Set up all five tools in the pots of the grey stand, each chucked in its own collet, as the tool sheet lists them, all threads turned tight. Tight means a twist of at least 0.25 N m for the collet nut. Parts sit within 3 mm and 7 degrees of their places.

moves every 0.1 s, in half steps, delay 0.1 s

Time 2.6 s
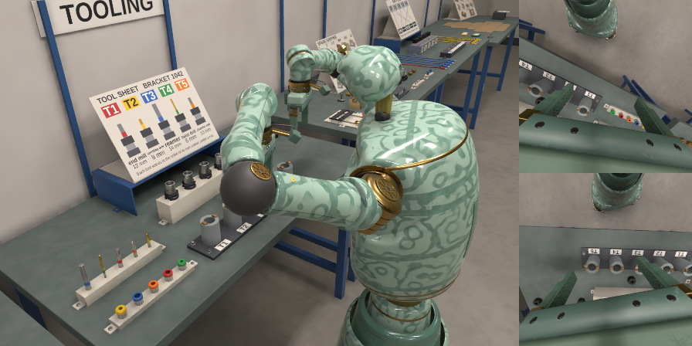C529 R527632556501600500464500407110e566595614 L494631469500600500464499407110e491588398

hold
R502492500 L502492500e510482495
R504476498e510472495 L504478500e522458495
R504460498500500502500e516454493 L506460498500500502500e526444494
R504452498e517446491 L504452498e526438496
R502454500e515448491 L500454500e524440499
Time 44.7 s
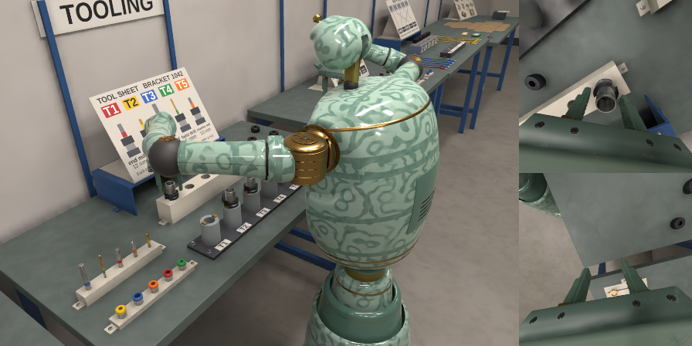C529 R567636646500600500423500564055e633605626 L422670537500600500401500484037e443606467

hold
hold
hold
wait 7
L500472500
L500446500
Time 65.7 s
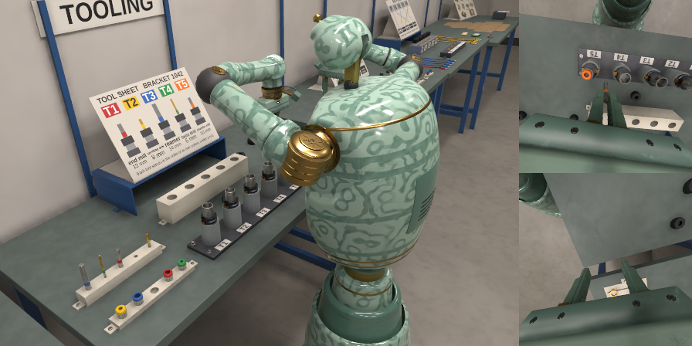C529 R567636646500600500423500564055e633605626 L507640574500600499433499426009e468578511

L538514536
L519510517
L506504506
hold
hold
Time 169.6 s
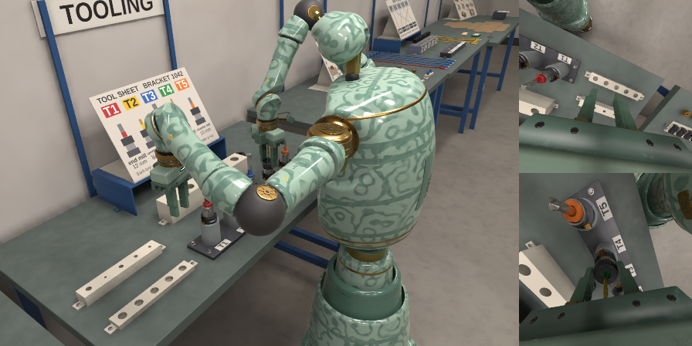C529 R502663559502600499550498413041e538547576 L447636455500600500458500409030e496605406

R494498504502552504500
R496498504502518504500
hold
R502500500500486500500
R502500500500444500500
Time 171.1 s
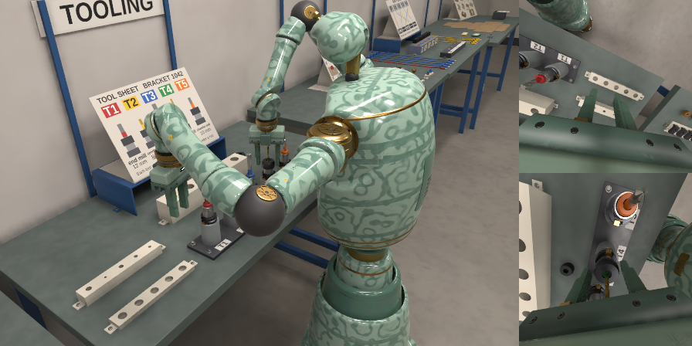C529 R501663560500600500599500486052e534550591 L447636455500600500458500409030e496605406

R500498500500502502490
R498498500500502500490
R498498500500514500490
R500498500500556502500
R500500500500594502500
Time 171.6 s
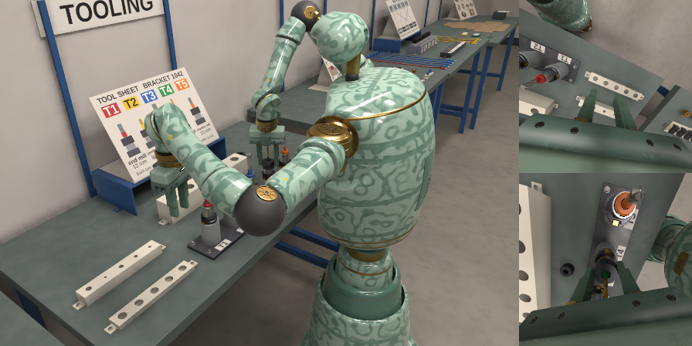C529 R501663560501600500598499482041e534550590 L447636455500600500458500409030e496605406

R498500500500608502500
R498500502500610502500e517486445
R496500502500610502500
R496498504500596504500
R496498504502554504500
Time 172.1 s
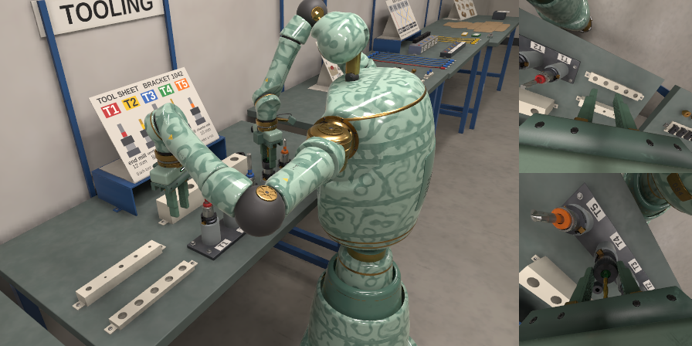C529 R501663559501600499533499406041e539547571 L447636455500600500458500409030e496605406

hold
hold
hold
R496500504502502502518
hold
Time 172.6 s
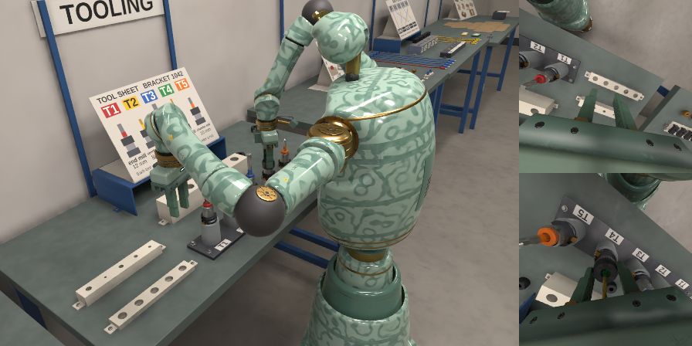C529 R501663559501600500519499402040e540547568 L447636455500600500458500409030e496605406

hold
hold
R504490500500500500500
R504468500500498500500
R502442502500490500506
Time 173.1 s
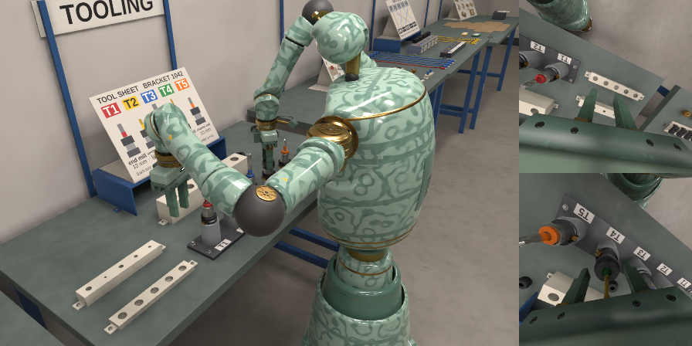C529 R501662560500600500518500402059e541546568 L447636455500600500458500409030e496605406

R502418502500468498500e546462537
R503406510500452498500e546462571
R504412536500446498500e544470596
R506432564500446498500e535484610
R507464586500446500500e521502625
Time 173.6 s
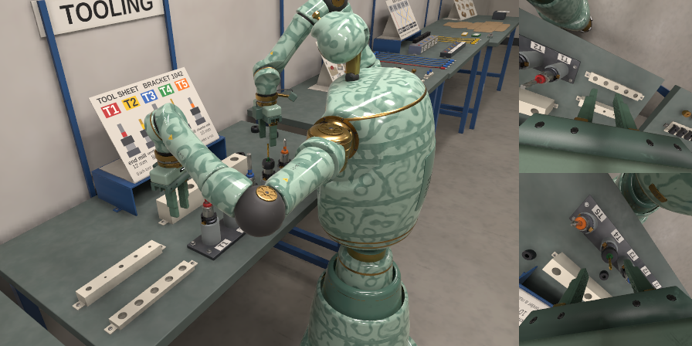C529 R501640563500600500548500413065e553537582 L447636455500600500458500409030e496605406

R508494600500444500500e512522636
R508512604502444498500e508540638
R508522604502446498500e512552630
R508530604502444500500e517562621
R510532600502444500500e523568611
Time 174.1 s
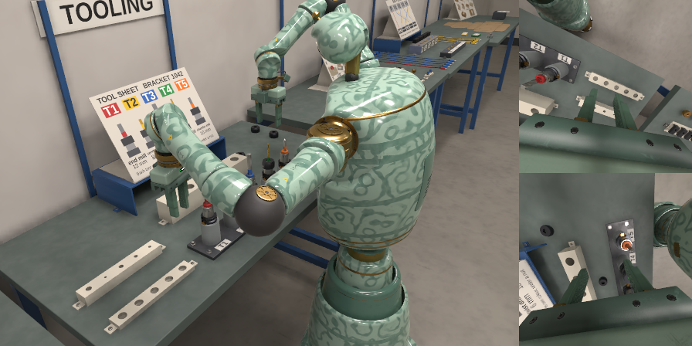C529 R503638590500600499586499448065e558544619 L447636455500600500458500409030e496605406

R510534600502444500500e528574601
R508538600502446500500e533576588
R508540600502446500500e535580576
R508540600502444500500e540580568
R508540598502444500500e537578556
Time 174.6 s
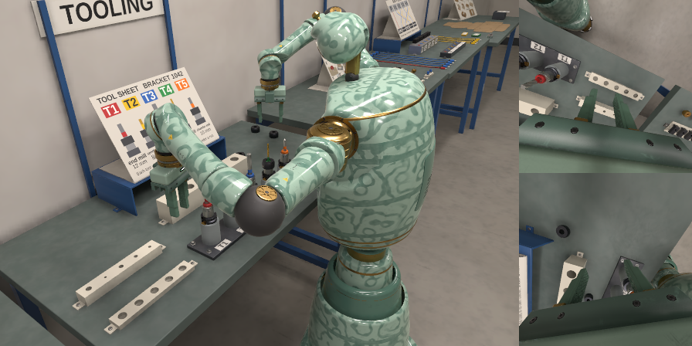C529 R505648618500600499600500499065e566565646 L447636455500600500458500409030e496605406

R508540598502446500500e535572544
R508542598502446500500e534570536
R508542598502446500500e530566528
R508544600502444500500e525562523
R508544598502444502500e521560519
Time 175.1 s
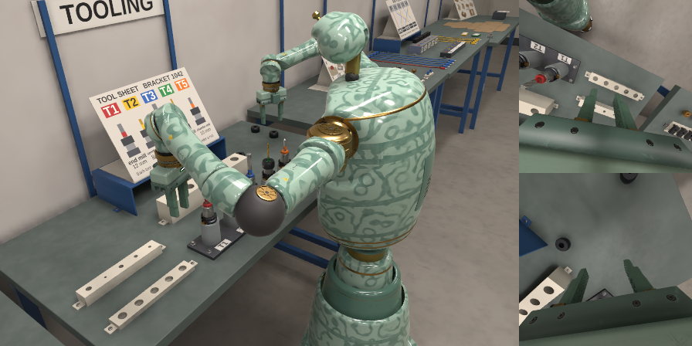C529 R507659645500600499587500549065e576585657 L447636455500600500458500409030e496605406

R508544598502446502500e513554515
R508544598502446500500e504542506
R508546598502444500500
R508548596502444502500
R508550594502446502500
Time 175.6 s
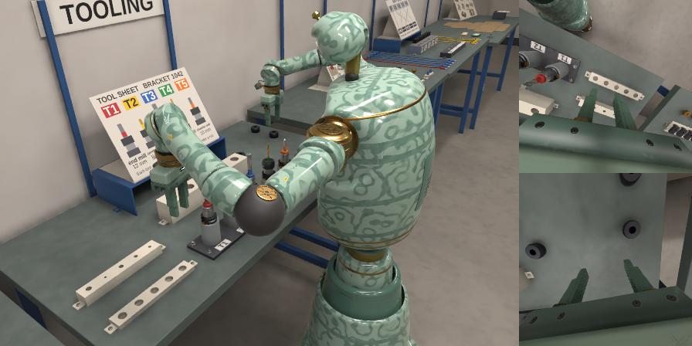C529 R509671671501600499551501586065e578597660 L447636455500600500458500409030e496605406

R507548584502452500500
R504544560504468500500
R502536536504484502500
R503518514502494502500
R502506504
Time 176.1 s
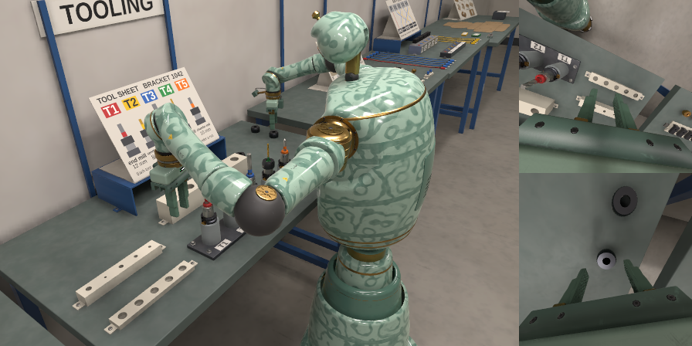C529 R511683690500600500517500599065e572604660 L447636455500600500458500409030e496605406

hold
R500500500
hold
hold
R500512498
R500532496
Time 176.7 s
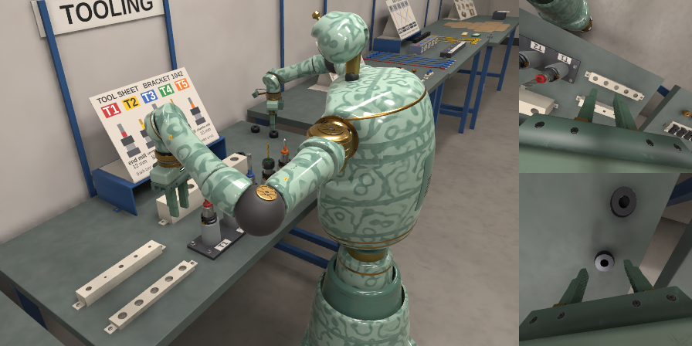C529 R511684691500600500517500599065e572604660 L447636455500600500458500409030e496605406

R500542496
R500538498
R500524500
hold
hold
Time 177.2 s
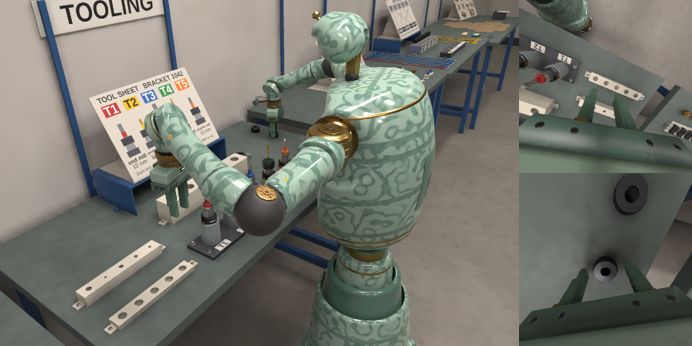C529 R511693690500600500517500599065e569609660 L447636455500600500458500409030e496605406

R500500498500498500460
R502500500500500500460
R502498500500500500460
R500498500500500500490
R500498500500500500490
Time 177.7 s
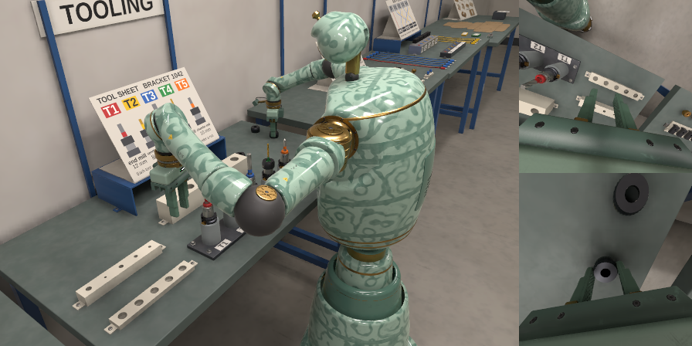C529 R511693690500600500516500599040e570609660 L447636455500600500458500409030e496605406

R500498498500500500490
hold
hold
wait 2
R503480488500482500500
R504460472500462500500
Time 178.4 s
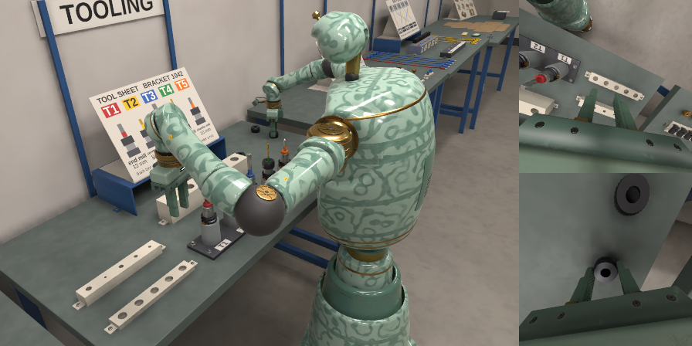C529 R511693690500600500516500599040e569609660 L447636455500600500458500409030e496605406

R505450450500442500500
R506450430500426500500
R507452419500420498500
R505454418500418498500
R505456416498418498500
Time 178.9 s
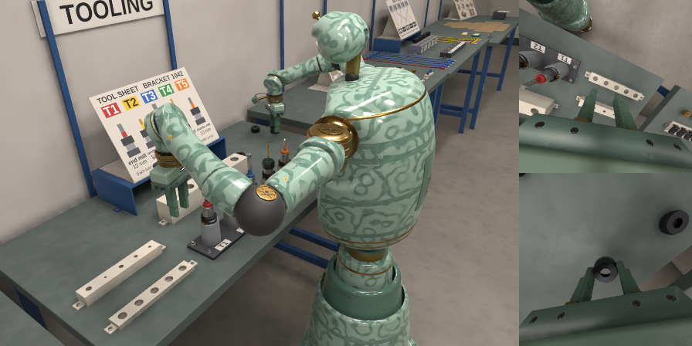C529 R512681675500600501460499591040e578601661 L447636455500600500458500409030e496605406

R507458415498418498500
R507458415500418498500
R507458415500420500500
R507458415498418500500
R507458415498418498500
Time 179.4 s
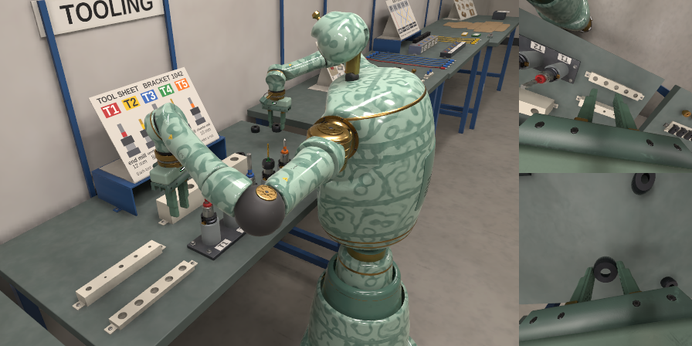C529 R513669652500600501407499536040e582596661 L447636455500600500458500409030e496605406

R507460415500418498500
R505460416500418498500
R505460416500420498500
R507460415500420498500
R507460415500418498500e467458484
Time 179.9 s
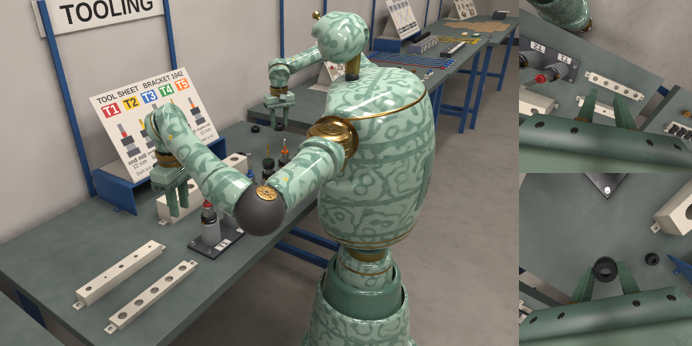C529 R514658629500600501409500459040e578589659 L447636455500600500458500409030e496605406

R507460413498416500500
R507462413498418498500
R505462414500418498500
R505464412500418500500
R507466411498418500500
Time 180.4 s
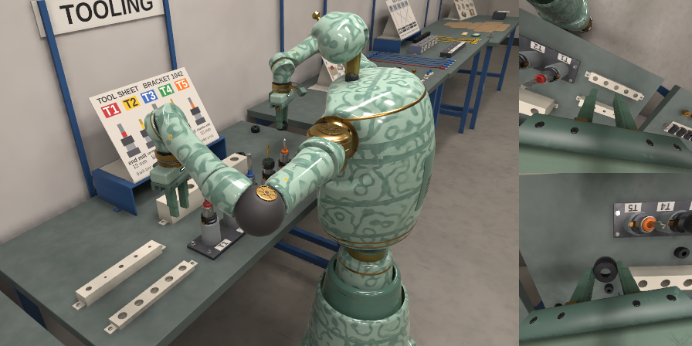C529 R516646603500600501472501404040e565576652 L447636455500600500458500409030e496605406

R507470411498420498500
R505478416500424498500
R504498434500446498500e452478465
R503514456498470500500
R503512478498486500500
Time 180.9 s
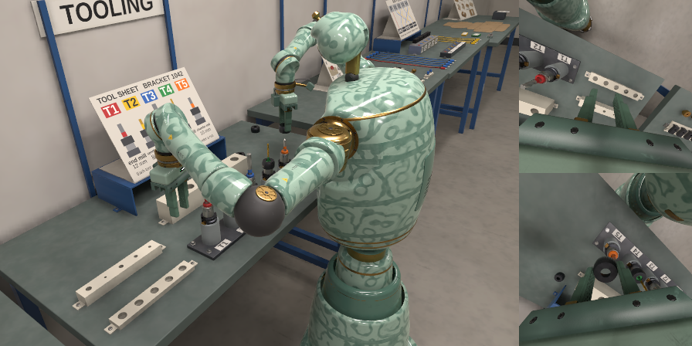C529 R517641583500600501533501405040e553570643 L447636455500600500458500409030e496605406

hold
hold
hold
R496512496498492500500
R492526494498484500500
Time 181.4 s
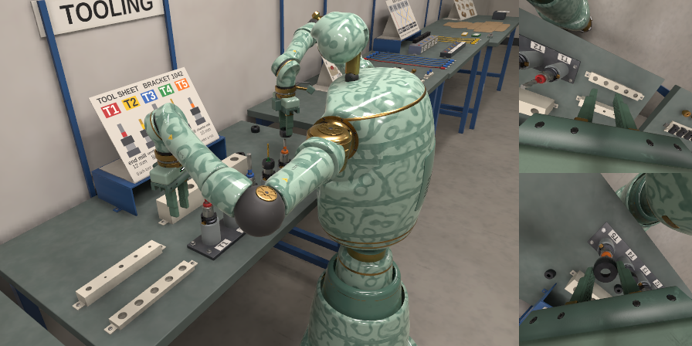C529 R517643580500600500539500408040e551570642 L447636455500600500458500409030e496605406

R494532496500480500500
R498534498500478500500
R500532500500478500500
R502528500500480502500
R502530500500480502500
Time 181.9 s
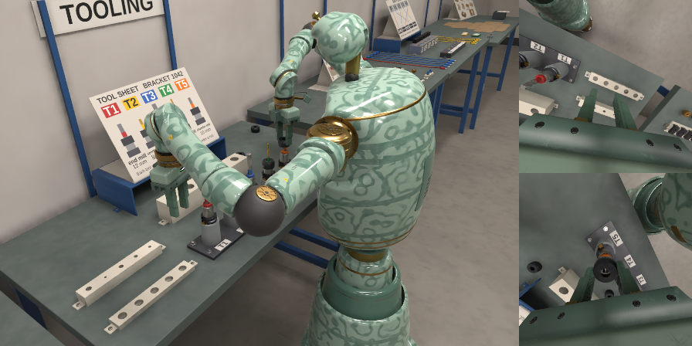C529 R516653580500600500558500419040e546575642 L447636455500600500458500409030e496605406

R502528500500482500500
R500522500500488500500
R500518500
R502518500500498500500
R502516500
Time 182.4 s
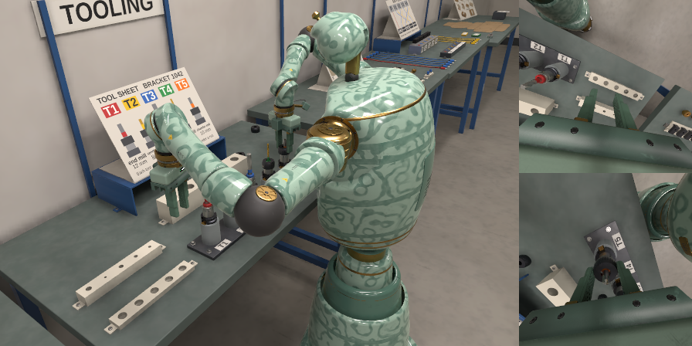C529 R516660580500600500566500425040e543578642 L447636455500600500458500409030e496605406

hold
hold
hold
R500504498500544500500
R500504498500588500500
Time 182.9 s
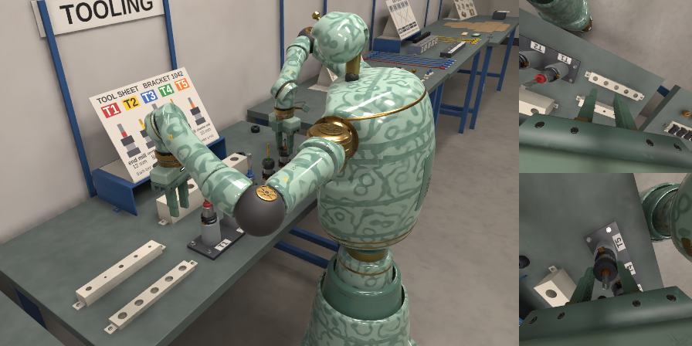C529 R516661580500600500562500422040e543579642 L447636455500600500458500409030e496605406

R500504498498602500500
R500504498498602500500
R500504498498604500500
R500504498498604500500
R500504498498604500500
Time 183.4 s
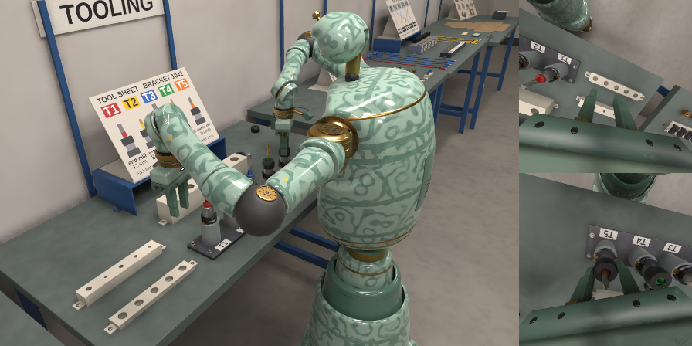C529 R516661580500600500471500404040e542583643 L447636455500600500458500409030e496605406

R500504498498606500500
R500504498498606500500
R498504498498604500500
R498504498498604500500
R498504498498604502500
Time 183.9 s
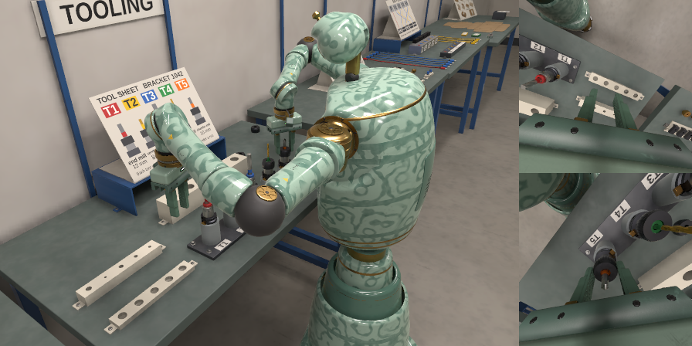C529 R516661580501600500402501482040e542590645 L447636455500600500458500409030e496605406

R498504498498604502500
R498502498498604500500e500516504
R498502498500604500500
R498502498500604500500
R498502498498604502500
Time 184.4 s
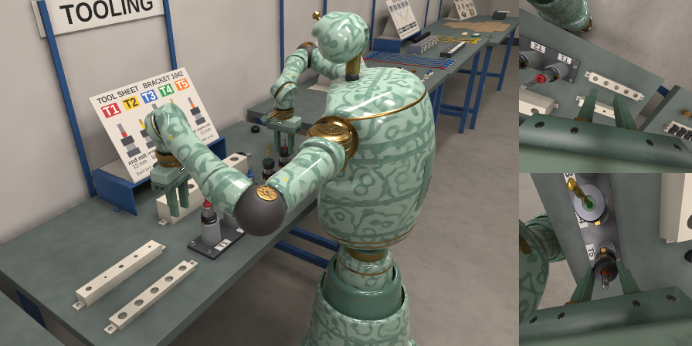C529 R516661580501600500424500565040e541593646 L447636455500600500458500409030e496605406

R498502498498604502500
R498502498498604500500
R498502498498604500500
R498502498498604500500
R498502498498604500500
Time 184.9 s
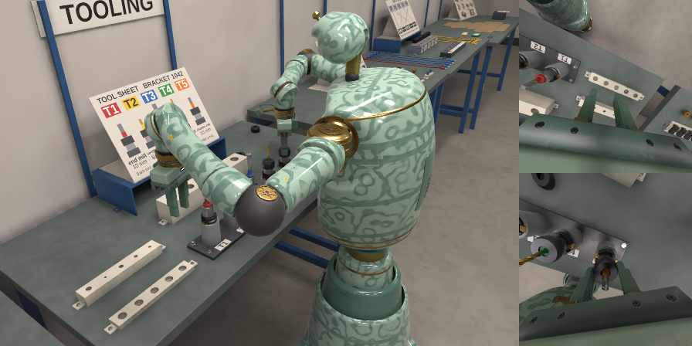C529 R516661580500600500513500599040e541600647 L447636455500600500458500409030e496605406

R498502498498604500500
R500502498498604500500
R500502498498606502500
R498502498498604502500
R498502498498604500500
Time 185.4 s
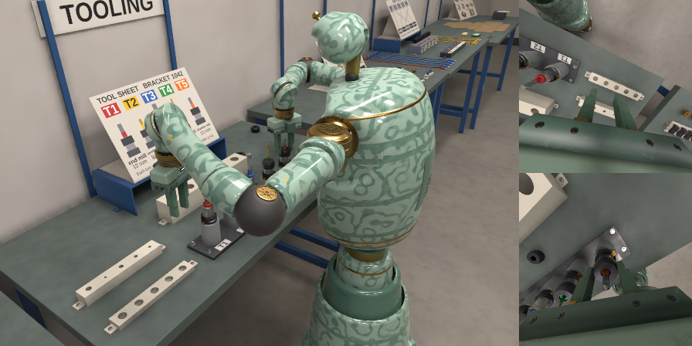C529 R516661580500600500590500543040e541608647 L447636455500600500458500409030e496605406

R498502498498604502500
R500502498498604502500
R498502498498604500500
R498502498498604500500
R498502498498604502500e502546492
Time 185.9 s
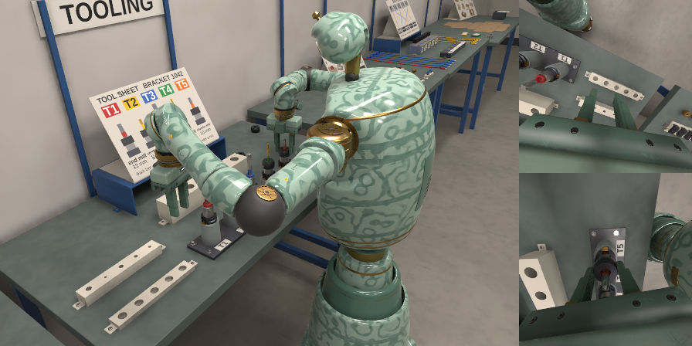C529 R516662580501600500586499448040e541616647 L447636455500600500458500409030e496605406

R498502498500604502500
R498502498498596502500
R498502498498560500500
R498502496498522500500
hold
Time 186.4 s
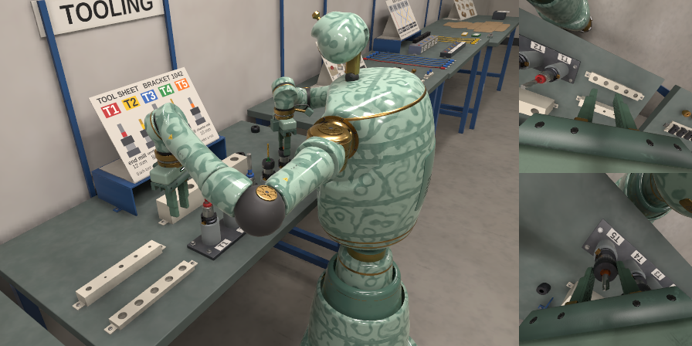C529 R516662580501600500527500404040e541635641 L447636455500600500458500409030e496605406

hold
R500502498498502500512
hold
hold
R500500500
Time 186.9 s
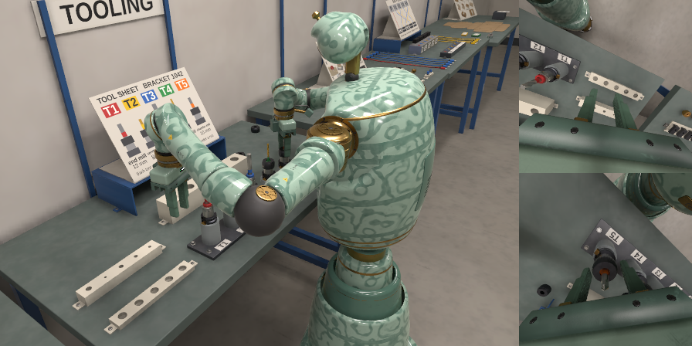C529 R516662580500600500525500403052e541636640 L447636455500600500458500409030e496605406

R500500500500492500500
R500498500500456500500e501476512
R502498500500416500500
R502500500500400500500e501458518
R502500500500398500500e501450518
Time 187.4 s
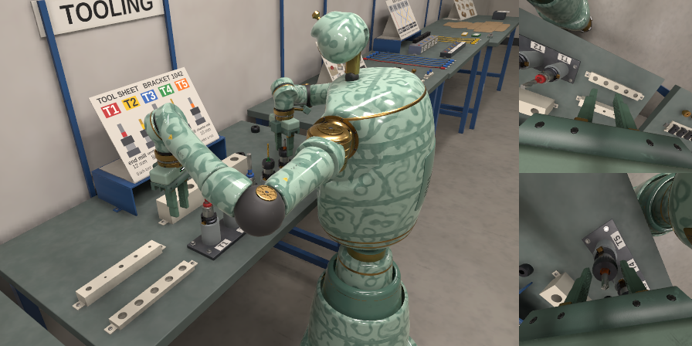C529 R516662580500600500564500423052e541632642 L447636455500600500458500409030e496605406

R500498500500396500500
R502498500500398500500
R502498500500398500500
R500498500500396500500
R500500500500396500500
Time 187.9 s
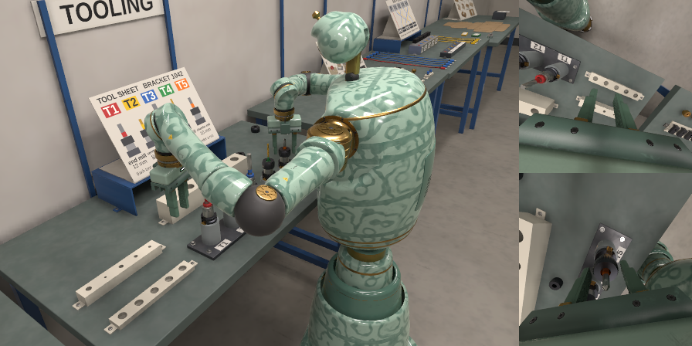C529 R516662580501600500597499523052e541618646 L447636455500600500458500409030e496605406

R502500500500398500500
R502498500500398502500
R500498500500396502500
R500500500500396500500
R502500500500396500500
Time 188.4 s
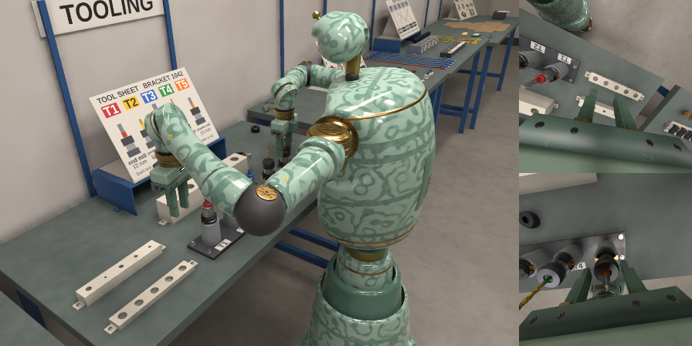C529 R516662579500600500533500595052e541609647 L447636455500600500458500409030e496605406

R502498500500398500500
R502498502500398500500
R500498500500396500500
R500498500500396500500
R500500500500398500500
